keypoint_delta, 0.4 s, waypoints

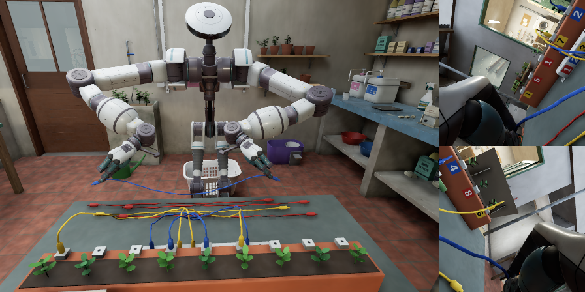R -457 460 766, -62 70 -34, -4 -47 -88, 0, tips 20 46 154, 25 67 156, 9 54 89. L 203 460 800, 63 72 -30, -13 47 87, 0, tips 19 -48 153, 24 -69 155, 9 -54 89. Base. Camera 602, 0 39 92, 100 0 0

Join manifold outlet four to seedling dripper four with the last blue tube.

R500455537542510460537504465t503508498i501492498m500500500 L497467540462508453466502458t502494498i501507498m500500500 B500500500
